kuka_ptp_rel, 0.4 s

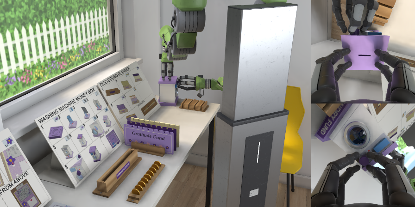R joints 8 22 -4 47 124 -80 -142, 617 -44 116, 54 84 -1, -61 40 69, 14, tips 19 -15 147, 18 15 146, -18 15 146, -18 -15 147. L joints -17 42 12 47 136 125 120, 631 29 163, 1 0 -100, -84 55 -1, 55, tips 18 34 146, 18 -37 146, -18 -36 147, -18 38 146. Torso joints 783. Base. Camera -1190 886 812, 85 -36 -38, -40 -92 -1

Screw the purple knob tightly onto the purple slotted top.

R: PTP_REL {A1 -0.38, A2 1.07, A3 -1.07, A4 -0.56, A5 0.65, A6 0.16, A7 -22.11}
R: GRIP(15.5)
L: PTP_REL {A1 0.00, A2 -0.10, A3 0.08, A4 0.10, A5 -0.05, A6 0.09, A7 -0.05}
L: GRIP(61.3)
L: SET_thumb({thumb_x 0.5, thumb_y 2.1, thumb_z -0.2})
L: SET_index({index_x 0.0, index_y 0.9, index_z 0.0})
L: SET_ring({ring_x 0.0, ring_y -1.2, ring_z 0.1})
